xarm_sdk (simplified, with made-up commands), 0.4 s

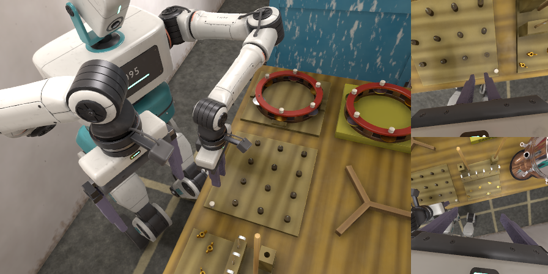R 470 -200 318, 0 0 -100, 0 -100 0, 128. L 414 20 62, -1 0 -100, 37 -93 0, 28. Base. Camera 782 -298 820, -50 41 -76, 72 69 -11
right.set_servo_cartesian([470.2, -200.0, 318.1, 180.0, 0.0, -0.1])
right.set_gripper_position(850)
left.set_servo_cartesian([414.2, 20.2, 62.3, -179.7, 0.2, 21.6])
left.set_gripper_position(185)
base.move(0.0, 0.0, 0.0)

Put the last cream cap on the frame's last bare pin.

right.set_servo_cartesian([470.0, -200.0, 318.1, 180.0, 0.0, -0.1])
left.set_servo_cartesian([434.6, -33.6, 45.0, -180.3, -0.1, 21.6])
